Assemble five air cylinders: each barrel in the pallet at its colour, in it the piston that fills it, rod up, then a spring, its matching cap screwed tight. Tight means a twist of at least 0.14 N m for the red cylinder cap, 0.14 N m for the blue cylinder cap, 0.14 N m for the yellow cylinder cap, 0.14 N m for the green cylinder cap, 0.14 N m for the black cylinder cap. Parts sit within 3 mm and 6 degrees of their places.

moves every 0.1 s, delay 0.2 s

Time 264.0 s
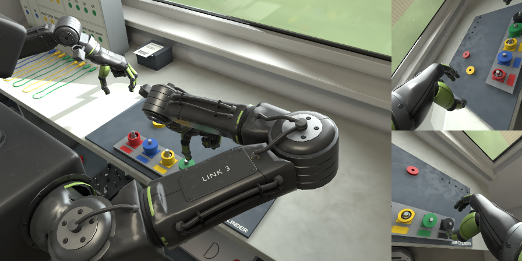C541 R506640398500600500577500564059t515510624i524583625m506583625r490541564l478540557e542580330 L443638465500600500404499473058t515490624i524416625m506417625r490460566l479461560e346604449

R533494474500483500500r500499501e499514434 L536520499501516500500
R534496473500483500500 L532527498500516499500
R535497473500484500500 L526532499500515499500
R535497473500485500500 L517533499500512499500
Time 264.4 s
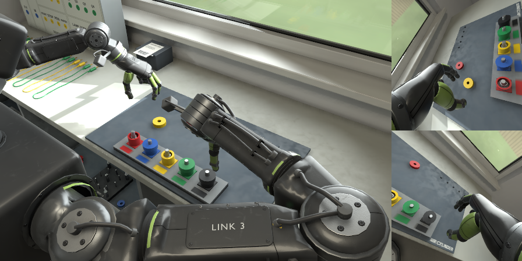C541 R522636385500600500556500583059t515510624i524583625m506583625r490540566l479540559e544588293 L462646465499600500400499502058t515490624i524416625m506417625r490460566l479461560e366611455

R535498473500485500500 L509530499500509499500
R531499476500488500500 L502523500501506500500
R525499480500491500500 L500515500501503500500
R515499488500495499500 L499508500
